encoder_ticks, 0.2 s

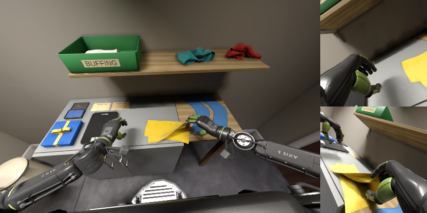R joints -1 79 -36 129 -67 -4 134, 374 -184 889, 34 48 -81, 67 48 56, 35, tips 15 21 124, 21 72 125, 4 72 125, -13 72 121, -28 75 109. L joints 12 55 -49 143 -12 -68 76, 391 154 894, 43 -18 -89, -90 0 -43, 35, tips 15 -22 124, 21 -72 125, 4 -72 125, -13 -72 122, -27 -74 109. Torso joints 413. Base. Camera 99 -7 1380, 67 -5 -74, -8 -100 0
2036,2948,1636,3512,1280,2001,3577,35,15,21,124,21,72,125,4,72,125,-13,72,121,-28,75,109,2189,2671,1489,3676,1912,1276,2918,35,15,-22,124,21,-72,125,4,-72,125,-13,-72,122,-27,-74,109,413,0,0,2048

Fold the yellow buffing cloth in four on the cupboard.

2034,2947,1639,3511,1278,2003,3579,35,15,21,124,21,72,125,4,72,125,-13,72,121,-28,75,109,2188,2672,1489,3674,1911,1278,2919,35,15,-22,124,21,-71,125,4,-72,125,-13,-72,122,-27,-74,109,413,0,0,2048
